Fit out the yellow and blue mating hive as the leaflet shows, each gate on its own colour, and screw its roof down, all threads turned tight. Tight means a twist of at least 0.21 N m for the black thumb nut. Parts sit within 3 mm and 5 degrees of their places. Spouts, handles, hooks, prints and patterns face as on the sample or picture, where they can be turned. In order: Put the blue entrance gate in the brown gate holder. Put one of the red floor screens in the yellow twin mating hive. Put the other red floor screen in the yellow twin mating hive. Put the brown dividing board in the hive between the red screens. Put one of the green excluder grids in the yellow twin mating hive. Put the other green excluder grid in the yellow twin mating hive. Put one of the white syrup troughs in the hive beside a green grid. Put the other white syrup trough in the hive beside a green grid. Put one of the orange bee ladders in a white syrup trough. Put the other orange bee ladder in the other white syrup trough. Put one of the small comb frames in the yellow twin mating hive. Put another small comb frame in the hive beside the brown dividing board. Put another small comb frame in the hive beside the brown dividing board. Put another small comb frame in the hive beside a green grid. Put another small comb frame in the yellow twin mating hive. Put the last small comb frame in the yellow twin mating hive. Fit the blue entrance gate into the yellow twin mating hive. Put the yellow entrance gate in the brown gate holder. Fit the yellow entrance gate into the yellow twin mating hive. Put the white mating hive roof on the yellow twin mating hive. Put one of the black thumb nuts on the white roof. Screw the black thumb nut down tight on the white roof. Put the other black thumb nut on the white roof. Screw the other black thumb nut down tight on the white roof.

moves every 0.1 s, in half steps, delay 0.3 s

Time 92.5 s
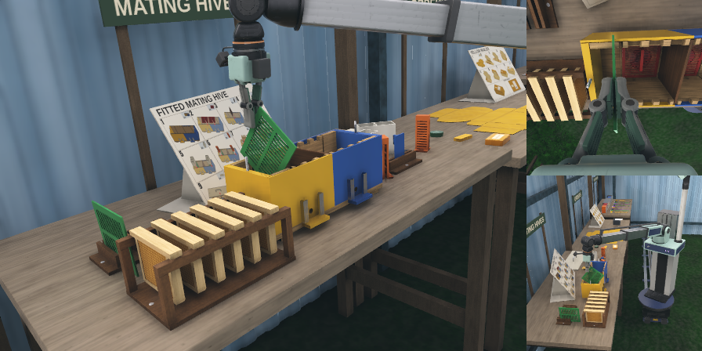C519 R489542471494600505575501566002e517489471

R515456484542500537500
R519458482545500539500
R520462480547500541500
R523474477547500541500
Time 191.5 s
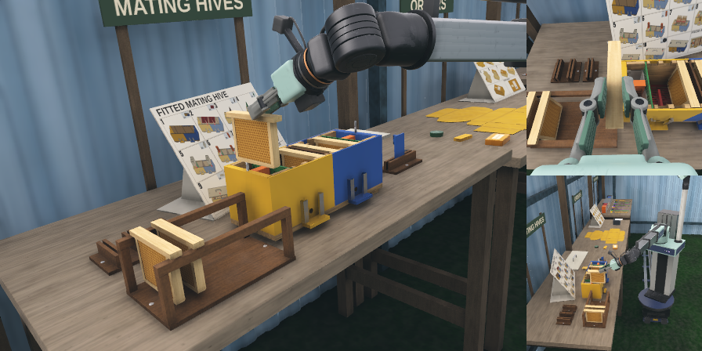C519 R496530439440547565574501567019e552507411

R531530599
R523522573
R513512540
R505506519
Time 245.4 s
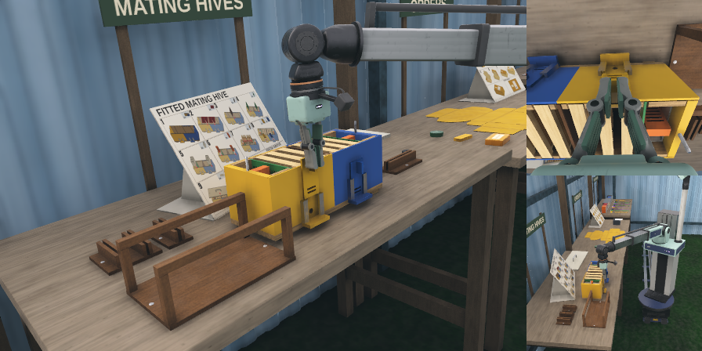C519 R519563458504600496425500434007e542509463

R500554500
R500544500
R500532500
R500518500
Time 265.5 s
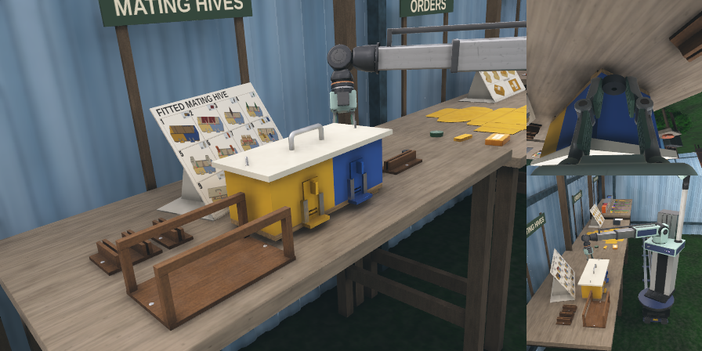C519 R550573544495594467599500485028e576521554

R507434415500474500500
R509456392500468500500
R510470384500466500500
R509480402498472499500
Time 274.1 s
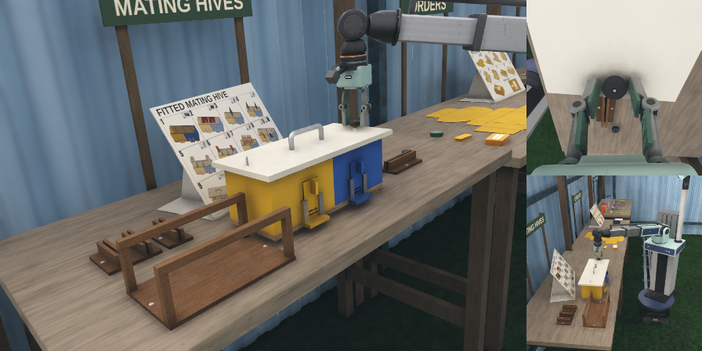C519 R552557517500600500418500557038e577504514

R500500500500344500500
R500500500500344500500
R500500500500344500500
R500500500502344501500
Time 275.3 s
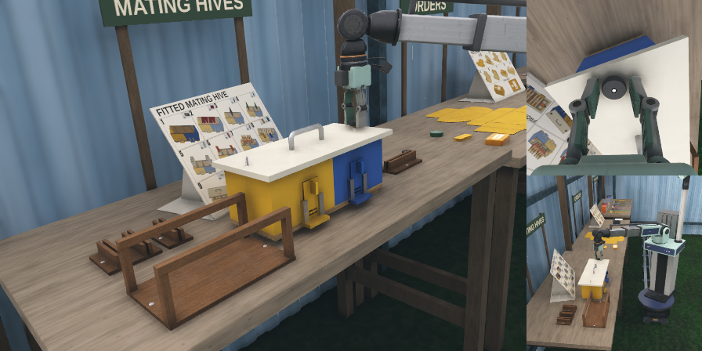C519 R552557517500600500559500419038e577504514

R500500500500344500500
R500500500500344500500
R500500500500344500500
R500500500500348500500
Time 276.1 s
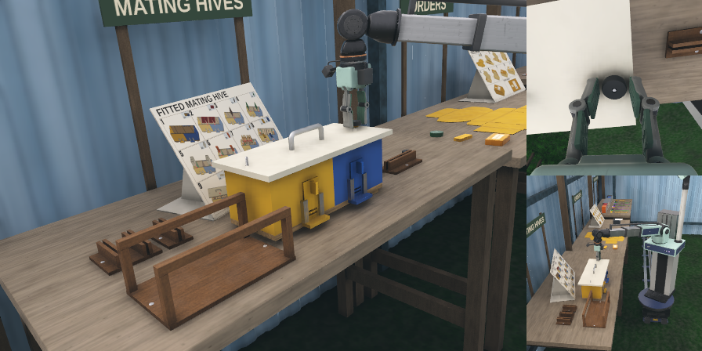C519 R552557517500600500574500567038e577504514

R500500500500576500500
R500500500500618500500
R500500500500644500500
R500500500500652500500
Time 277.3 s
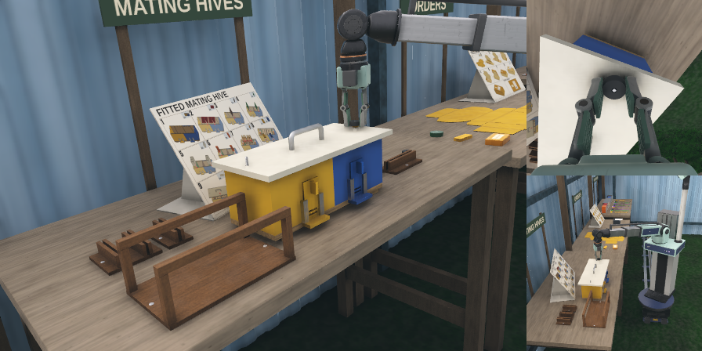C519 R552557517500600500585500447027e577504514

R500500500500658500500
R500500500499658502500
R501500498499656502500
R501502498499656502500
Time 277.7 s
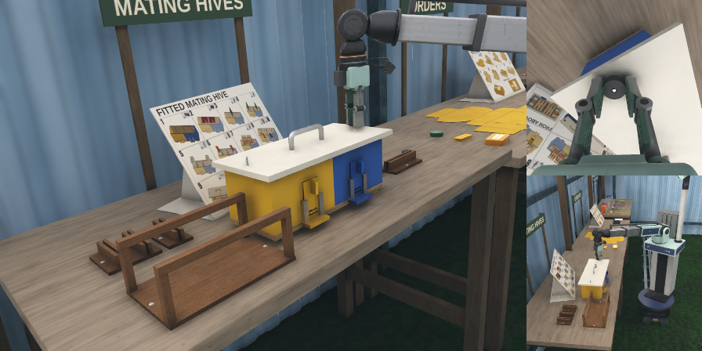C519 R552557517500600500501500400027e577504514

R501502498499656502500
R501502498499656502500
R500502500499656502500
R500502500499656502500
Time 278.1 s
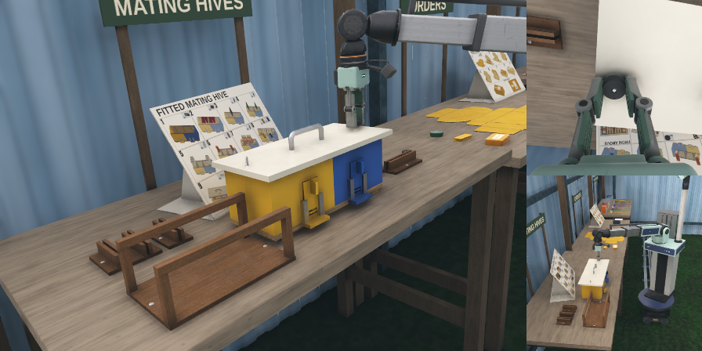C519 R552557517500600500430500429027e577504514

R498502499499656502500
R500502497499658502500
R500502497499658502500
R498502499500652500500
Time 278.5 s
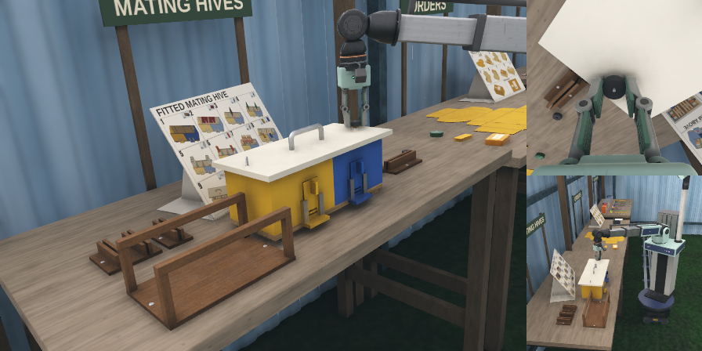C519 R552557517500600500401500510027e577504514

R498502499500626500500
R498502499500596500500
R498502499500558500500
hold
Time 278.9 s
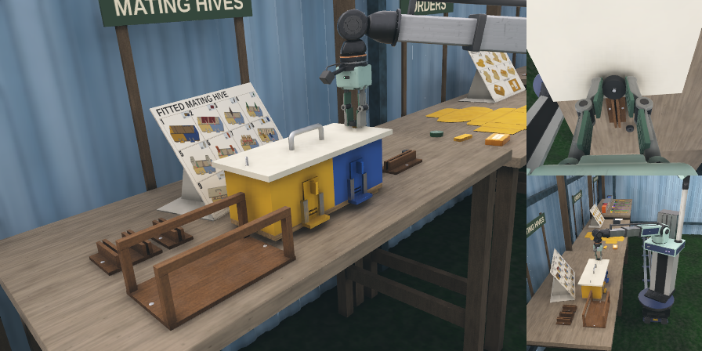C519 R552557517500600500446500584027e577504514

hold
hold
hold
R498500499502478501510
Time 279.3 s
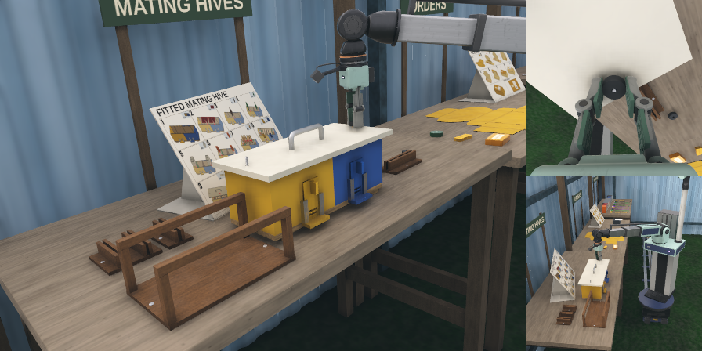C519 R552557517500600500486500599027e576504514

R498500499502452501500
R498500499500412500500
R500500500500378500500
R502500501500356500500
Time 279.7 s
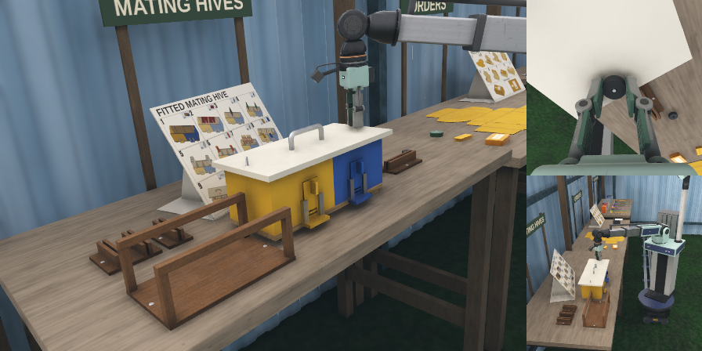C519 R552557517500600500482500598027e577504514

R500500500500348500500
R500500500500344500500
R500500500500344500500
R500500500500344500500
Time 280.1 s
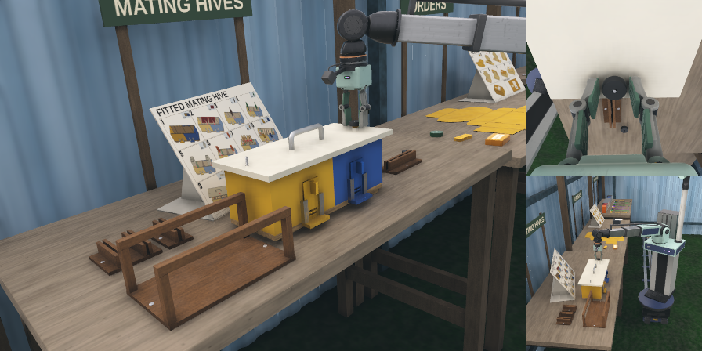C519 R552557517500600500418500557037e577504514

R500500500500344500500
R500500500500344500500
R500500500500344500500
R500500500500344500500
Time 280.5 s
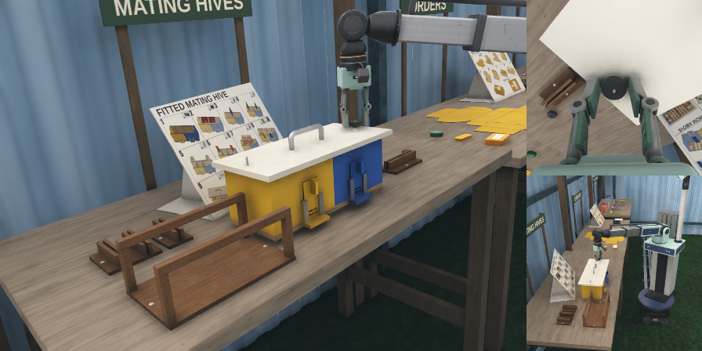C519 R552557517500600500402500482037e577504514

R500500500500342500500
R500500500502342501500
R500500500502344501500
R500500500502344501500
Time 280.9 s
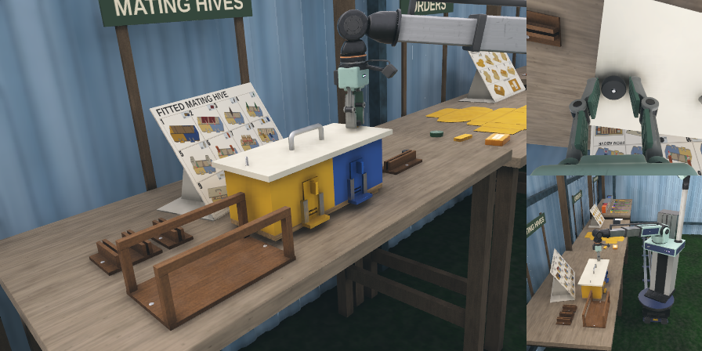C519 R552557517500600500453500412037e577504514

R500500500501344498500
R500500500501344498500
R500500500500344500500
R500500500500344500500
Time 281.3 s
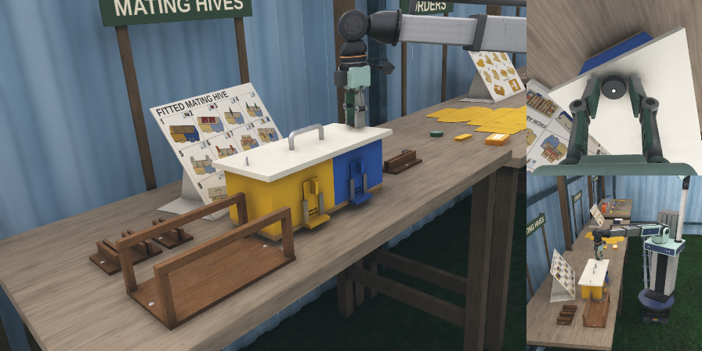C519 R552557517499600500540500408037e577504514

R500500500500344500500
R500500500500344500500
R500500500500344500500
R500500500500342500500
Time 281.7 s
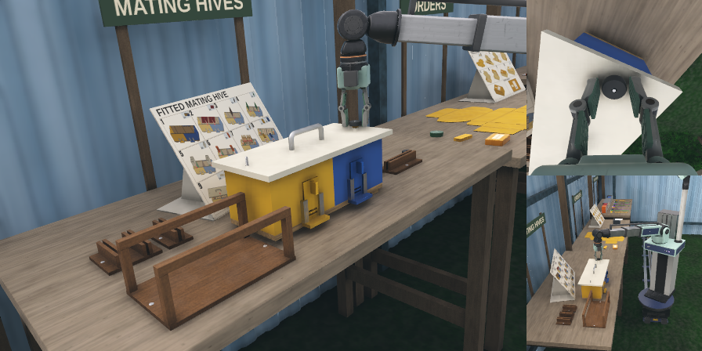C519 R552557517500600500596500473037e577504514

R500500500502348501500
R500500500502372501500
R500500500500408500463
R500500500500464500500
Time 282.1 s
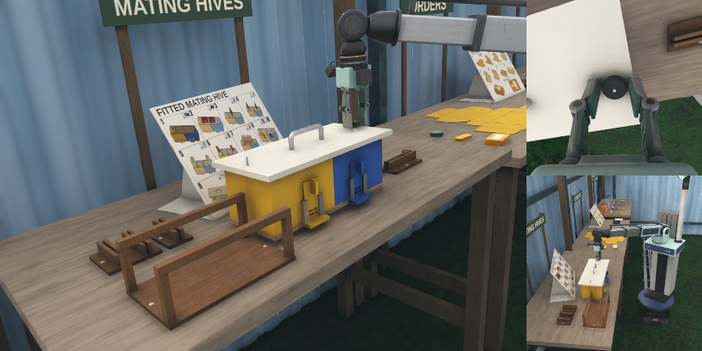C519 R552557517500600500581500559037e577504514

R500500500500518500500
R500502500500576500500
R500502500500618500500
R500502500500644500500
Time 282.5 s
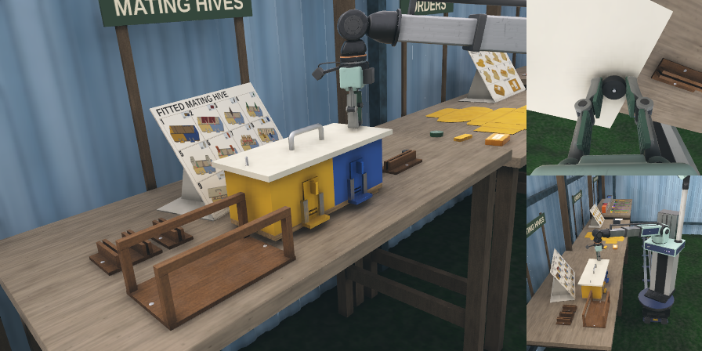C519 R552557517500600500548500588027e577504514

R500502500500652500500
R500502500500656500500
R498502499500656500500
R498502499499656502500
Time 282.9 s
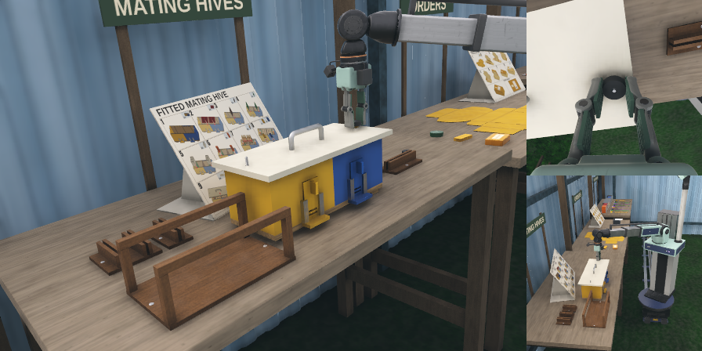C519 R552557517500600500590500544027e577504514

R498502499499656502500
R498502499499656502500
R498502499499658502500
R498502499499658502500
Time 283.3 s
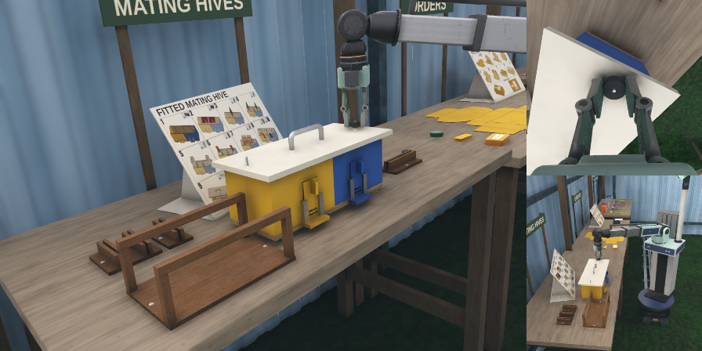C519 R552557517500600500585500448027e577504514

R498502499499656502500
R498502499499656502500
R498502499499656502500
R498502499499656502500
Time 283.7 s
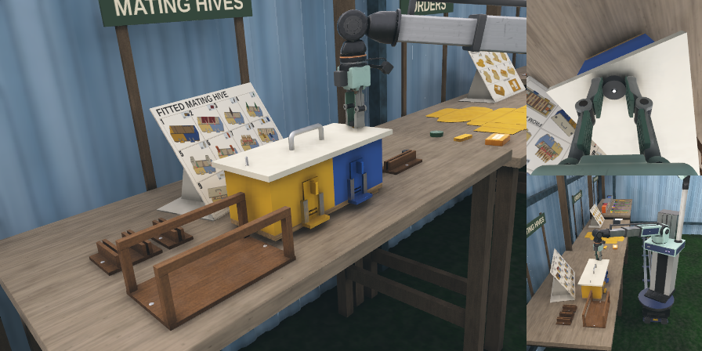C519 R552557517500600500523500403027e576504514

R498502499499656502500
R500502500499656502500
R500502500500658500500
R500502500500658500500
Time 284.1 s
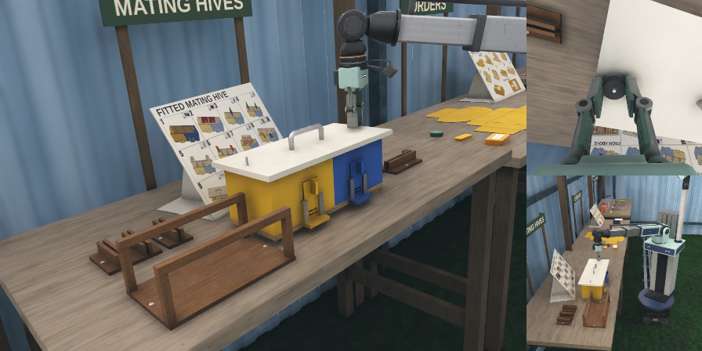C519 R552557517500600500430500429027e576504514

R500502500500658500500
R500502500500656500500
R500502500500656500500
R500502500500656500500
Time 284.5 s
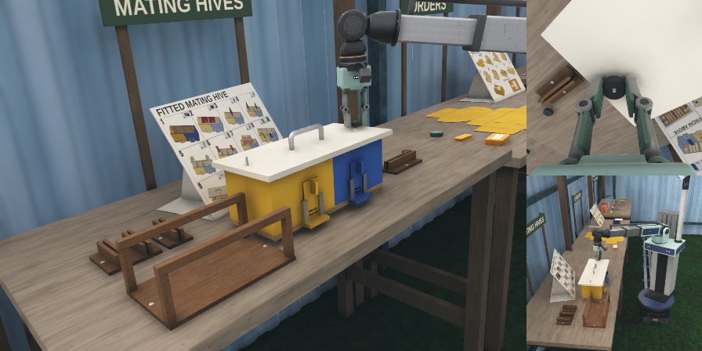C519 R552557517500600500401500511027e576504514

R500502500500652500500
R500502500500628500500
R500502500500596500500
R500502500500558500500
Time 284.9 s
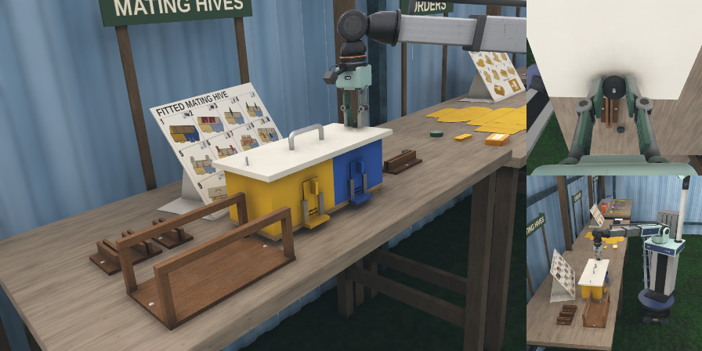C519 R552557517500600500437500578027e577504514

hold
hold
hold
hold
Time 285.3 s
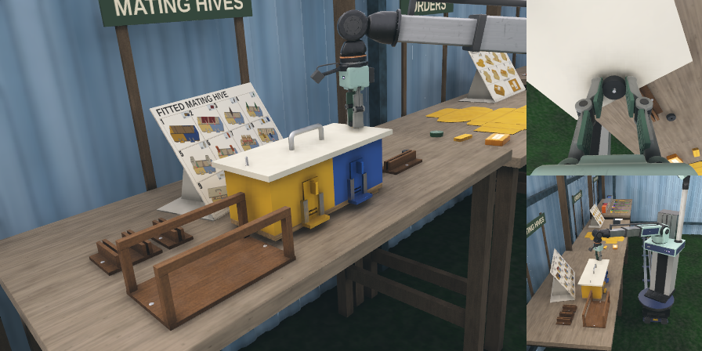C519 R552557517500600500485500599027e577504514

R500502500500478500510
R500502500500452500500
R500502500500412500500
R500500500502378501500
R500498500502356501500
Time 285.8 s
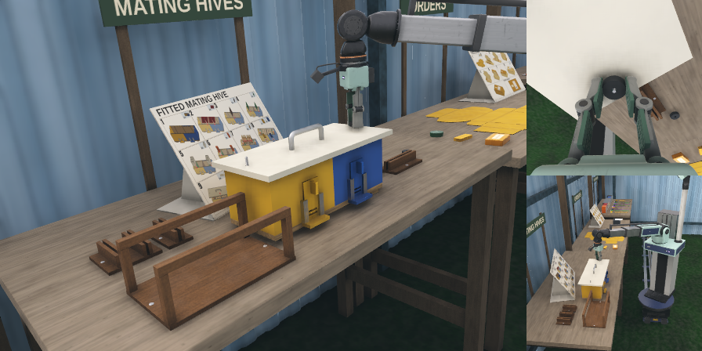C519 R552557517500600500485500599027e577504514

R500500500500346500500
R500500500500344500500
R500500500500344500500
R500500500500344500500
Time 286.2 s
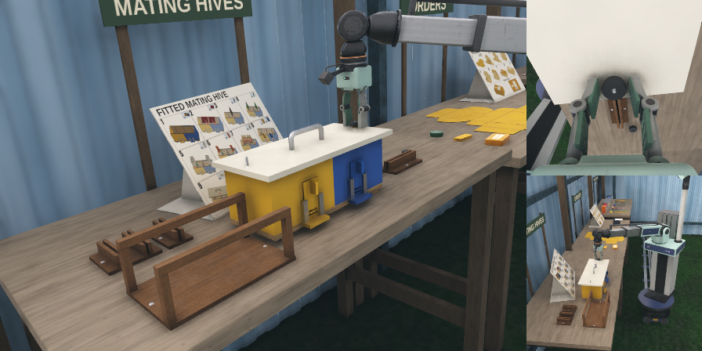C519 R552557517499600500432499573037e577504514

R500500500500344500500
R500500500501344498500
R500500500502344501500
R500500500502344501500
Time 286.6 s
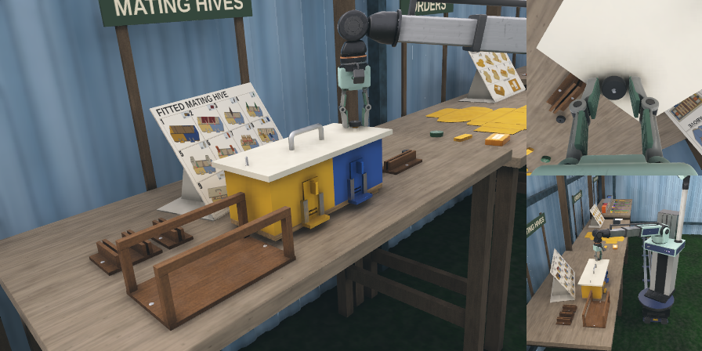C519 R552557517499600500400499493037e577504514

R500500500500344500500
R500500500501344498500
R500500500501344498500
R500500500500344500500
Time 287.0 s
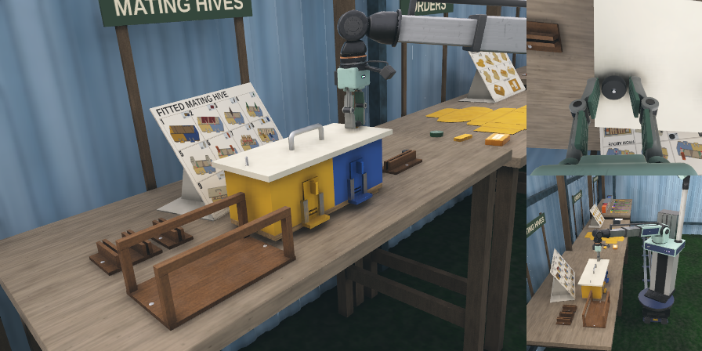C519 R552557517499600500443500418037e577504514

R500500500500342500500
R500500500500342500500
R500500500500344500500
R500500500500344500500
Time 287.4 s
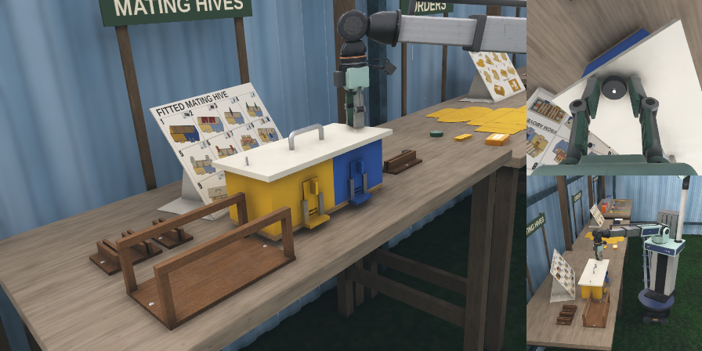C519 R552557517500600500539500408037e577504514

R500500500500344500500
R500500500502344501500
R500500500502344501500
R500500500500344500500
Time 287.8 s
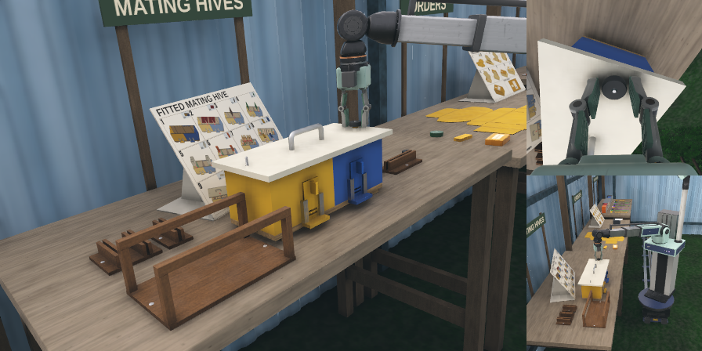C519 R552557517500600500596500474037e577504514

R500500500500348500500
R500500500500372500500
R500500500500408500463
R500500500500464500500
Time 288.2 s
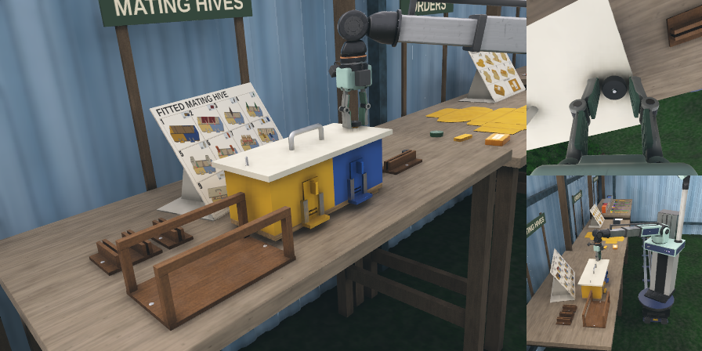C519 R552557517500600500587500549037e577504514

R500500500500518500500
R500500500500576500500
R500500500500618500500
R500500500500644500500
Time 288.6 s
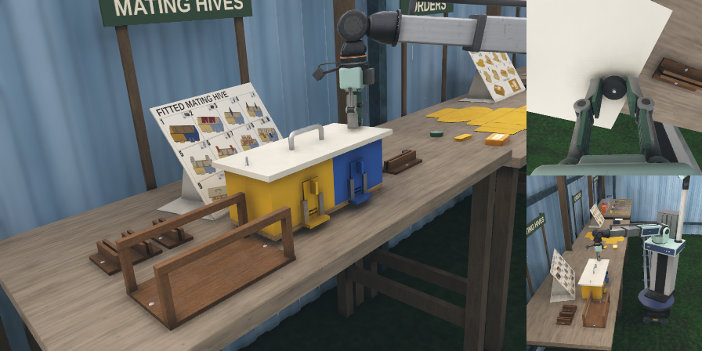C519 R552557517500600500545500589028e577504514

R500500500500652500500
R498500499500656500500
R498500499500656500500
R498500499500656500500
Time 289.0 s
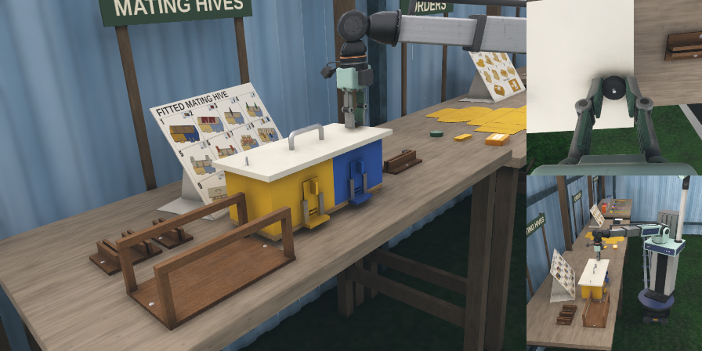C519 R552557517500600500590500544027e577504514

R498500499500656500500
R500500500499656502500
R498500499499656502500
R498500499499656502500
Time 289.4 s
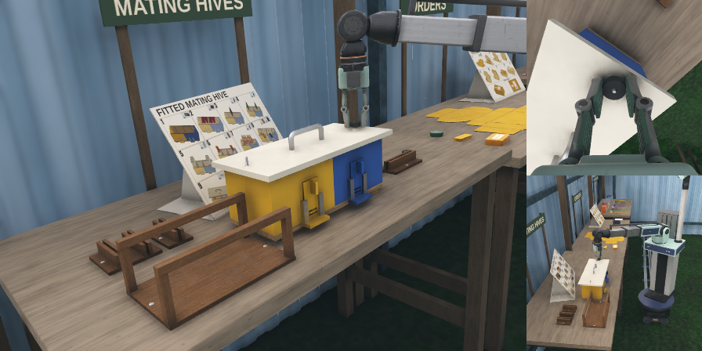C519 R552557517500600500595500468027e577504514

R500500500500658500500
R500500500500658500500
R500500500499658502500
R500500500499656502500
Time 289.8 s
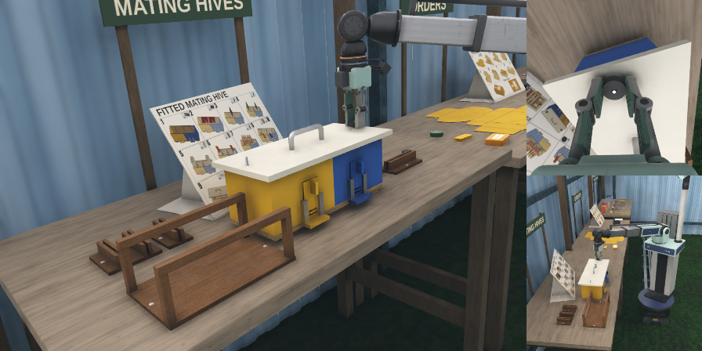C519 R552558517500600500523500403027e577504514

R500500500499656502500
R498500499499656502500
R498500499497656500500
R498500499499656502500
